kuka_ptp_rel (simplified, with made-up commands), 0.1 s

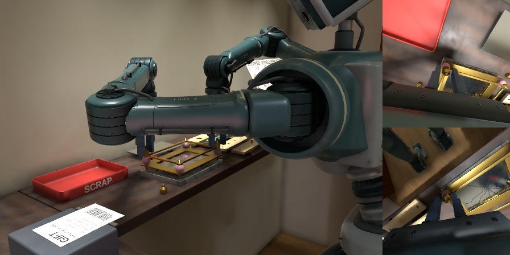R joints 114 12 -103 108 -70 77 114, 347 16 923, 1 0 -100, 39 92 0, 26. L joints 88 45 -77 103 91 -101 -115, 457 192 924, 1 0 -100, 11 -99 0, 27. Torso joints 299. Base. Camera -194 821 1191, 60 -76 -23, -79 -62 -2

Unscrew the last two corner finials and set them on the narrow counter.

R: PTP_REL {A1 1.19, A2 -0.31, A3 -1.12, A4 0.06, A5 0.97, A6 -1.10, A7 11.50}
L: PTP_REL {A1 -0.34, A2 0.05, A3 0.47, A4 0.25, A5 -0.32, A6 -0.21, A7 -11.91}
